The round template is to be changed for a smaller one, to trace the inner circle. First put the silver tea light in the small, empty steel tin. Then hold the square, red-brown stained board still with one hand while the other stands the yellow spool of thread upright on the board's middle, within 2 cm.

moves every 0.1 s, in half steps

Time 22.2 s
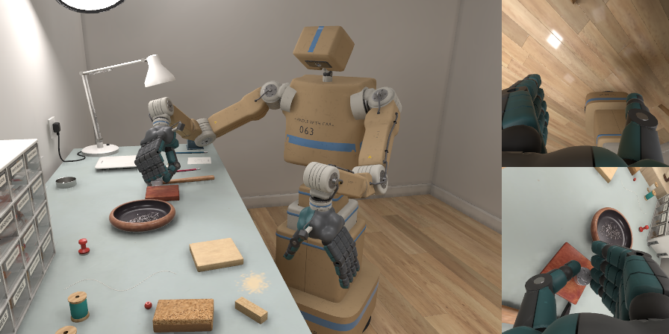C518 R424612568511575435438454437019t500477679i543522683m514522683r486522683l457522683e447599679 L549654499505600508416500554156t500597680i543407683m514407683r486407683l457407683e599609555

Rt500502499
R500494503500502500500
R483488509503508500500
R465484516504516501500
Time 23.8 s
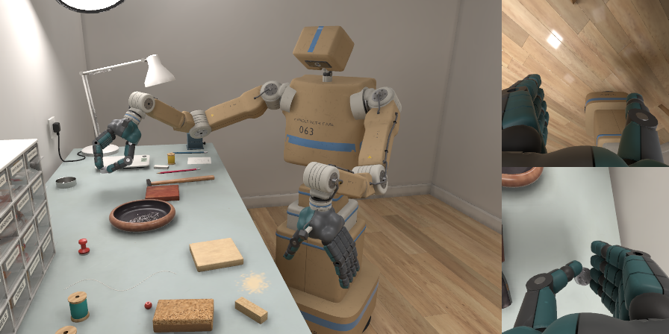C518 R372609583461577450412452495015t500480678i543521683m514521683r486521683l457521683e443589679 L549654499505600508416500554156t500597680i543407683m514407683r486407683l457407683e599609555

R421494524489536512500
R421494524488534510500
R424494522488532510500
R430496521486530512500
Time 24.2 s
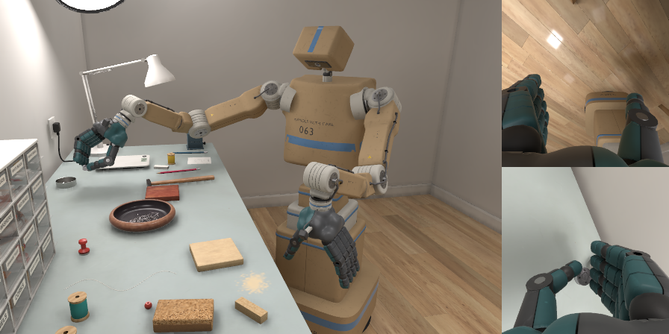C518 R351609589442569457418448525015t500480678i543520683m514520683r486520683l457520683e443588676 L549654499505600508416500554156t500597680i543407683m514407683r486407683l457407683e599609555

R440498517486526512500
R447498515488522510500
R459502511492516509500
R472506509493512507500
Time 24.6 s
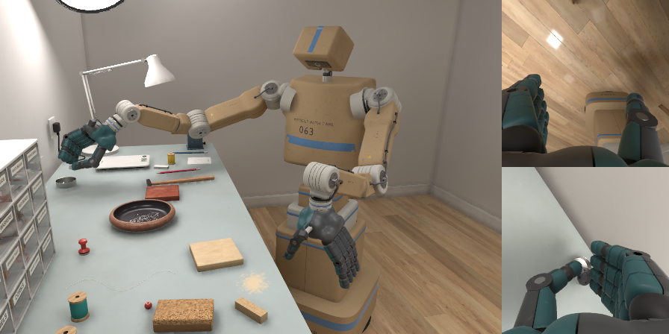C518 R339609592432563461426446541015t500480678i543520683m514520683r486520683l457520683e443588672 L549654498505600508416500554156t500597680i543407683m514407683r486407683l457407683e599609555

R487502505
hold
Rt500504499l500499500
Rt500501500i500499500m500499500r500499500l500500501
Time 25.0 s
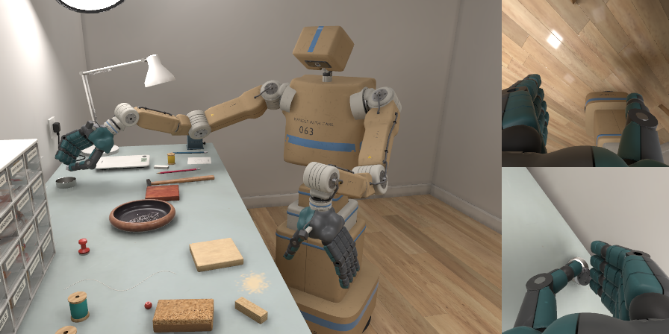C518 R336610593430560462429446545015t500480679i543520683m514520683r486520683l457520683e444588672 L549654499505600508416500554156t500597680i543407683m514407683r486407683l457407683e599609555

Rl500501500
Rt500501500
hold
R504494501
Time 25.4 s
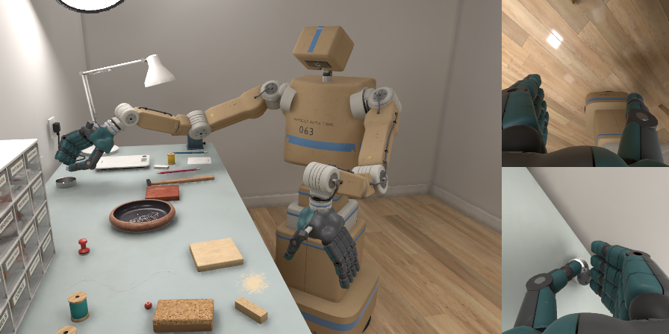C518 R336610593430560463429445545016t500479679i543521683m514521683r486521683l457521683e444589672 L549654498505600508416500554156t500597680i543407683m514407683r486407683l457407683e599609555

hold
hold
R489504495500502500500
R474514489
R479520488
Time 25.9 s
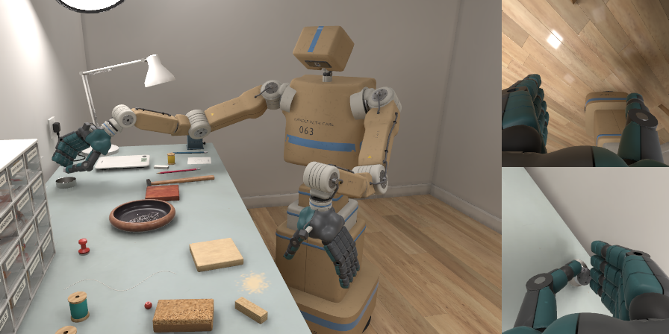C518 R333612591430561463429446545016t500479679i543521683m514521683r486521683l457521683e444587667 L549654498505600508416500554156t500597680i543407683m514407683r486407683l457407683e599609555

R487520493500500503500t500503499
R496518499t500504499
R502514504i500498499m500498499r500498499l500499500
R504506504
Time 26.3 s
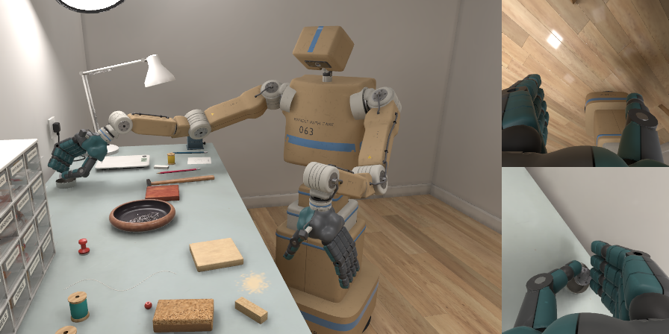C518 R330617590429560463430445545016t500479679i543521683m514521683r486521683l457521683e444586664 L549654499505600508416500554156t500597680i543407683m514407683r486407683l457407683e599610555

Rt500501500i500499500m500499500r500499500l500500501
Rl500501500
Rt500499500i500501500m500501500r500501500
R504494501t500499500i500501500m500501500r500501500l500501500
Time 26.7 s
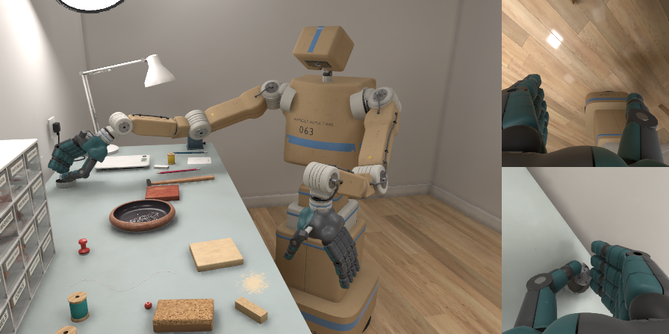C518 R330618590429560463430445545017t500479679i543521684m514521684r486521684l457521684e445587664 L549654498505600508416500554156t500597680i543407683m514407683r486407683l457407683e599609555

Rt500498500i500502500m500502500r500502500l500502500
Rt500498500i500502500m500502500r500502500l500503500
hold
Rt500498500
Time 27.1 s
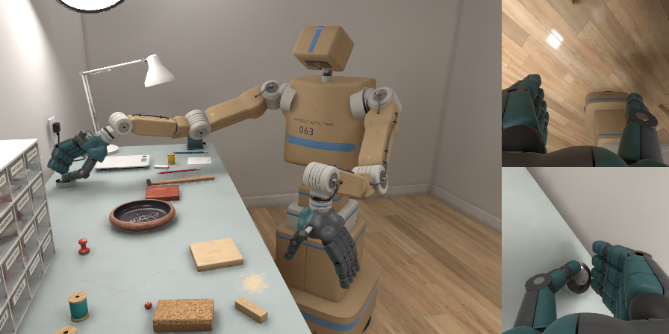C518 R330618590429560463430445545021t500477680i543524684m514524684r486524684l457524684e445586663 L549654498505600508416500554156t500597680i543407683m514407683r486407683l457407683e599609555

Rt500496500i500501500m500501500r500501500
R506492503t500494501i500503500m500503500r500503500l500503500
R506490503t500496501i500502500m500502500r500502500l500502500
Rt500495501i500504500m500504500r500504500l500504500
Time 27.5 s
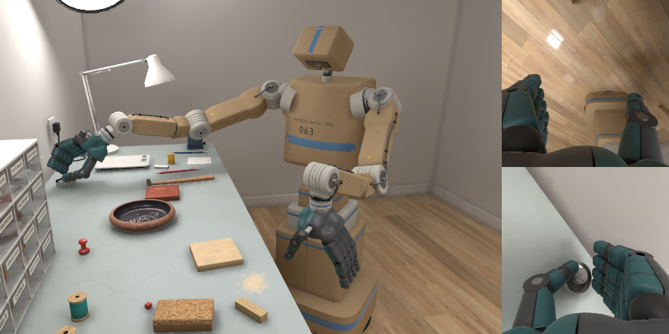C518 R330617590429560463430445545027t500473680i543526684m514526684r486526684l457526684e444586664 L549654498505600508416500554156t500597680i543407683m514407683r486407683l457407683e599609555

R506492503t500496500
Ri500502500m500502500r500502500l500502500
hold
hold
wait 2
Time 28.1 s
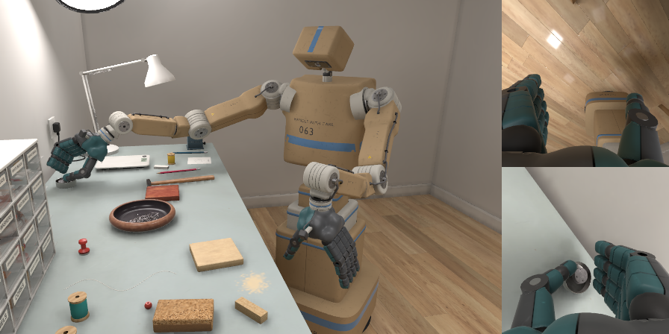C518 R330617590429560463430445545033t500469680i543528684m514528684r486528684l457528684e444586664 L549654498505600508416500554156t500597680i543407683m514407683r486407683l457407683e599609555

R504490504 L503494503
R504482504e504478479 L503484500e493480496
R506468503e505462477 L503472500e491464497
R507456501e507448476 L503460500e492448500
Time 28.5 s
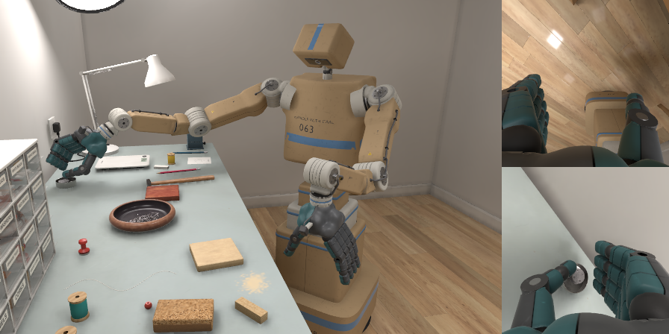C518 R330613590429560463430445545034t500469680i543528684m514528684r486528684l457528684e445584664 L549649498504600508416500554156t500597680i543407683m514407683r486407683l457407683e599607555

R506450503e508440474 L503452503e492442500
R506442503e505436474 L503444503e490440499
R506444503e505438477 L501448501e490442499
R506454506e505442477 L501456501e490444499
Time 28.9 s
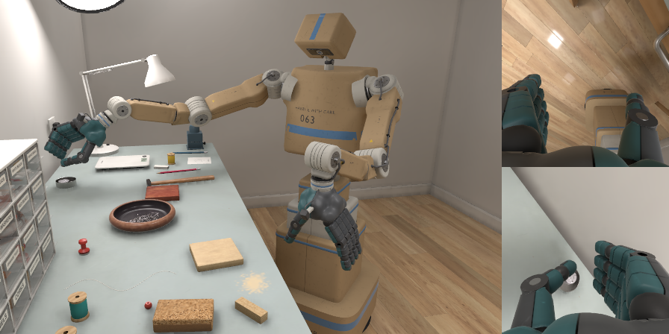C518 R330603590429560463430445545034t500469680i543528684m514528684r486528684l457528684e445572662 L549640498504600507416500554156t500597680i543407683m514407683r486407683l457407683e599596555

R506458506e508444477 L503458503e492446500
R506456503e508442477 L504458501499500501500e492446500
R507454504e507440476 L504458501e492444500
R509454503e507438476 L503458503e490440499
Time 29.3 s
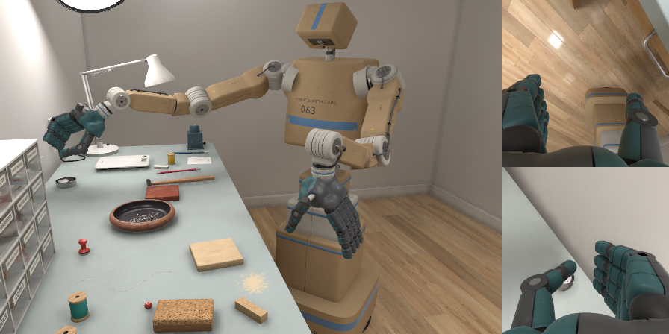C518 R330593590429560463430445545034t500469680i543528684m514528684r486528684l457528684e446562662 L549630498504600507416499554156t500597680i543407683m514407683r486407683l457407683e599586556

R507450504e507436476 L501452501e489438497
R507452504e505436474 L501452501e489438497
R507452504e506436473 L503456503e489440497
R507454504e506434473 L504458501e490440499
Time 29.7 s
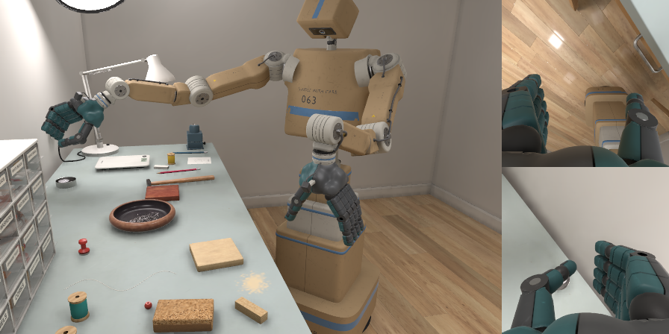C518 R330584590429560463430445545034t500469680i543528684m514528684r486528684l457528684e447551661 L549621498504600507416500554156t500597680i543407683m514407683r486407683l457407683e599575556

R507450504e505434474 L504454501e489438497
R510450504e507434476 L503450503e489438497
R509454505e505434474 L503454503e489438497
R509458505e506432473 L503460503e489438497
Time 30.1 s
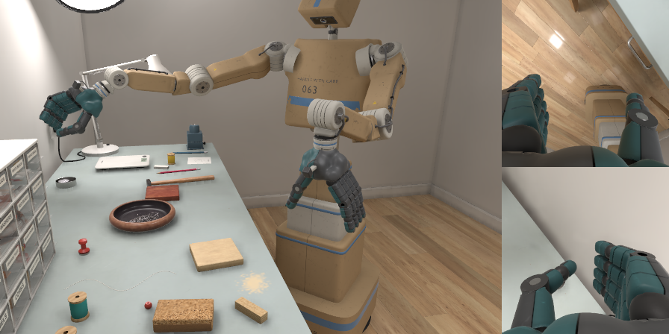C518 R330575590429560463430445545034t500469680i543528684m514528684r486528684l457528684e448540660 L549611498504600507416500554156t500597680i543407683m514407683r486407683l457407683e599564557

R510464504e508432472 L503466503e487440499
R511472503500500500500e506448473 L503476503500500500500e487456496
hold
hold
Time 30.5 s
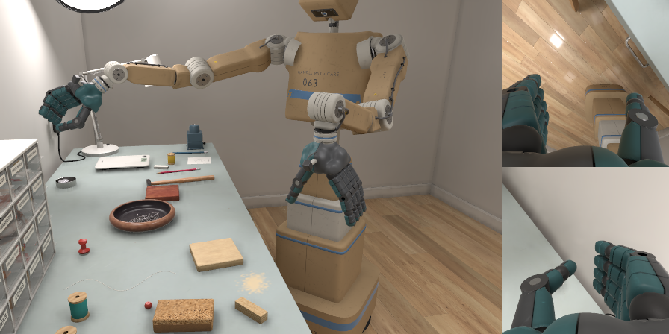C518 R330571590429560463430445545034t500469680i543528684m514528684r486528684l457528684e449532659 L549608498504600507416500554156t500597680i543407683m514407683r486407683l457407683e598557558

hold
R509490505
hold
R510492507t500498500i500501500m500501500r500501500l500501500
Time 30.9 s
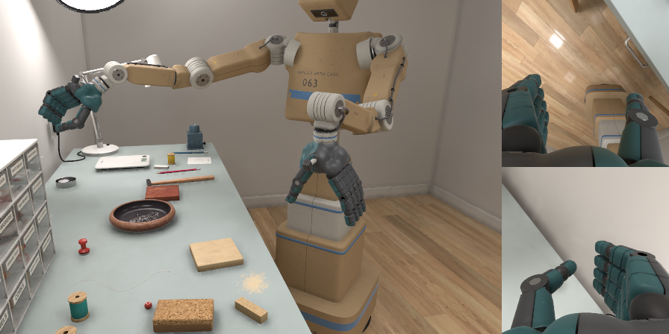C518 R330571590429560463430445545034t500469680i543528684m514528684r486528684l457528684e448532659 L549607498504600507416500554156t500597680i543407683m514407683r486407683l457407683e599558558

R520496514499502499500t500493500i500507500m500507500r500507500l500507500
R533504526497506497500t500489500i500511500m500511500r500511500l500511500
R543510539497508494500
R555516547494508492500
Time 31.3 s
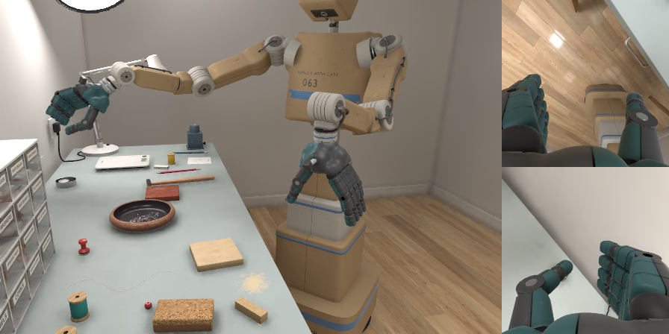C518 R337573595429562465430448549052t500460680i543538684m514538684r486538684l457538684e449542668 L549607498504600507416500554156t500597680i543407683m514407683r486407683l457407683e599558558

R566518555493510490500
R575524563494512489500
R578526566493512487500
R578528566494514486500
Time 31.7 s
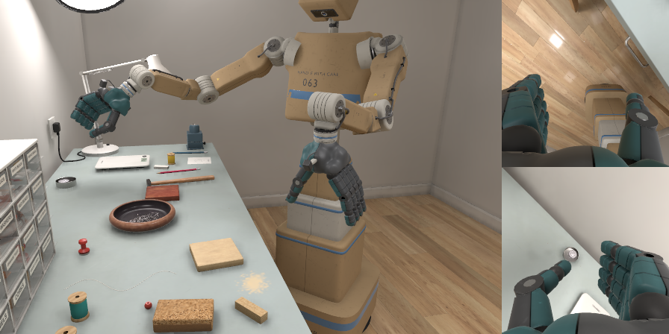C518 R351579607431565468431455557055t500458680i543539684m514539684r486539684l457539684e451553690 L549607498504600507416500554156t500597680i543407683m514407683r486407683l457407683e599557557

R578528566494514486500 L503496503500500500500
R579528568494514486500
R579528568495514487500
R579526568495514487500
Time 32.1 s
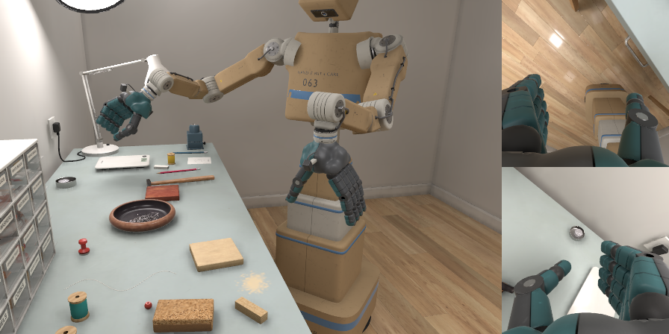C518 R370586623434570473435465568056t500458680i543539684m514539684r486539684l457539684e454555710 L549607499504600508416499554156t500597680i543407683m514407683r486407683l457407683e598557557

R579528568495514487500
R579528568494516489500
R579528568494516489500
R579528568495516487500
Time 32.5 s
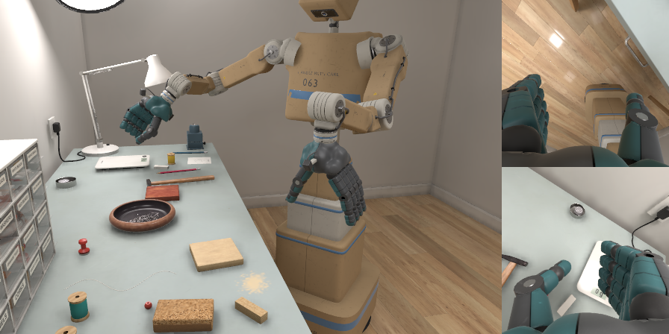C518 R388593638436574477442473577056t500458680i543539684m514539684r486539684l457539684e458550729 L549607499504600508416499554156t500597680i543407683m514407683r486407683l457407683e598557557

R578528569495516487500
R577526568495516487500
R578526566496516490500
R576526565496514490500
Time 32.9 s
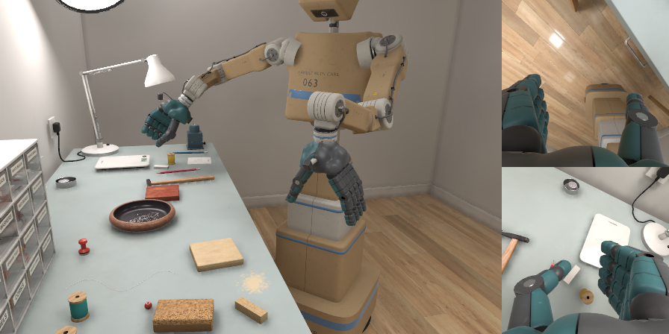C518 R405600652439577482450480584056t500458680i543539684m514539684r486539684l457539684e462539743 L549607499504600508416500554156t500597680i543407683m514407683r486407683l457407683e598557557

R571524562496514490500
R559522554497514492500
R548524546498512493500 L503498500
R532524533500508494500
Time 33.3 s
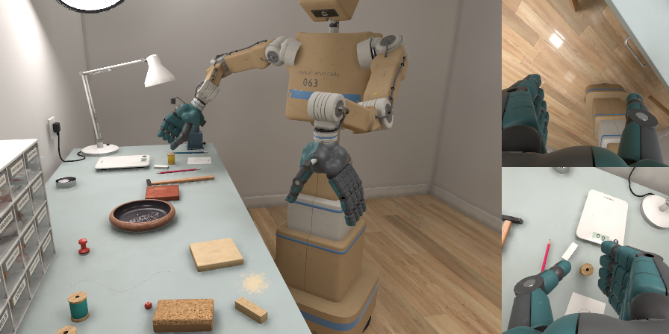C518 R416606663442580485457485589056t500458680i543539684m514539684r486539684l457539684e465530751 L549607498504600508416500554156t500597680i543407683m514407683r486407683l457407683e598557557

R520520522501506496500
R512510511
R504500504
hold
